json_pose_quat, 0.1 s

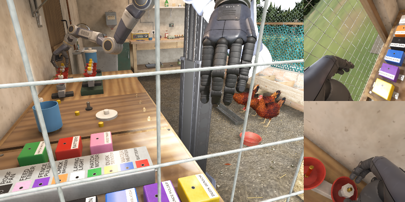R 501 -586 967, 1 0 -100, 98 -19 0, 39, tips 15 20 124, 24 73 125, 6 74 125, -10 41 66, -21 39 60. L 322 551 1110, 0 0 -100, -77 -64 0, 96, tips 15 12 123, 21 -106 124, 4 -106 125, -13 -107 122, -28 -104 102. Base. Camera 578 801 1221, -43 -82 -38, -88 47 -2
{"right": {"position": [0.501, -0.586, 0.967], "rotation": [0.002, 0.773, 0.635, 0.002], "gripper": 0.039, "thumb": [0.015, 0.020, 0.124], "index": [0.024, 0.073, 0.125], "middle": [0.006, 0.074, 0.125], "ring": [-0.010, 0.041, 0.066], "little": [-0.021, 0.039, 0.060]}, "left": {"position": [0.322, 0.551, 1.110], "rotation": [0.000, 0.906, -0.423, -0.001], "gripper": 0.096, "thumb": [0.015, 0.012, 0.123], "index": [0.021, -0.106, 0.124], "middle": [0.004, -0.106, 0.125], "ring": [-0.013, -0.107, 0.122], "little": [-0.028, -0.104, 0.102]}, "base": [0.000, 0.000, 0.000]}

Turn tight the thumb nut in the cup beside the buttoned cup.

{"right": {"position": [0.502, -0.585, 0.955], "rotation": [0.002, 0.781, 0.625, 0.002], "gripper": 0.038, "index": [0.023, 0.074, 0.125], "middle": [0.006, 0.073, 0.125]}}
